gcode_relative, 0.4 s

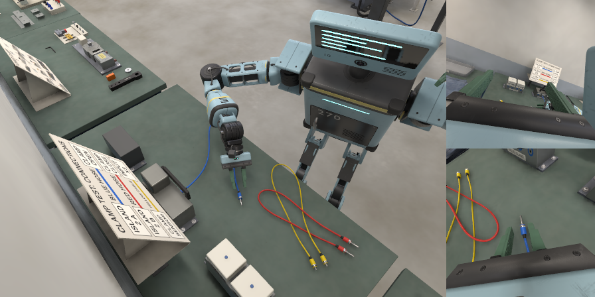R 522 -235 61, 53 45 -72, 65 -76 0, 31. L 283 262 523, 93 -37 -7, -36 -92 17, 110. Base. Camera 1072 82 1025, -53 -37 -76, -53 85 -4

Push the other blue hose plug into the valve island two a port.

T1 G91 G1 X6.1 Y4.7 Z-38.5
